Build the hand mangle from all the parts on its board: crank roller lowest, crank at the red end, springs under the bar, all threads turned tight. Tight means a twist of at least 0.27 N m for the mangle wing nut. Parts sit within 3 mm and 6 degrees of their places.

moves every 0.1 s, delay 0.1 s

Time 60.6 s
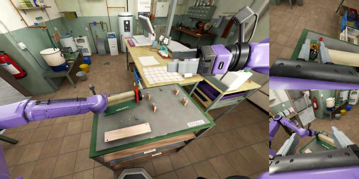C544 R530533321412525540542505591094e633564254 L440619359470558576593500537026e386561278

L500505500
L500511500
L500514500
L500512500
L500508500
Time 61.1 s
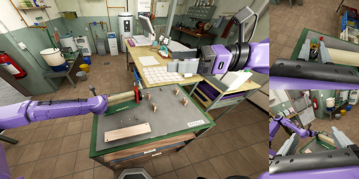C544 R530533321412525540542505591094e633564254 L440622359470557576593500537026e387563279

hold
hold
hold
L500500500500500500510
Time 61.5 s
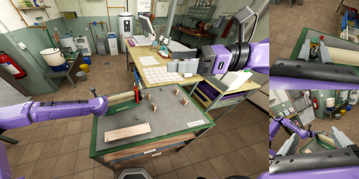C544 R530533321412525540542505591094e633564254 L440624359470557576593500537026e387563279

L500500500500500500507
hold
hold
L500495499
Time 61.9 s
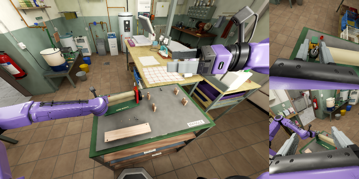C544 R530533321412525540542505591094e633564254 L440624359470557576593500537033e387563279

L500487499
L500476500499502501500
L501467502498505501500
L502462508497510501511
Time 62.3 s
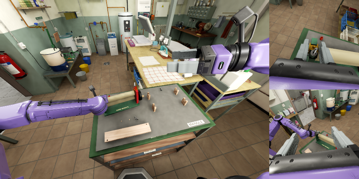C544 R530533321412525540542505591094e633564254 L440619358471558576593500536033e386561277

L503463517495515501500
L503469526493520501500
L503476533493522502500
L504483535493523502500
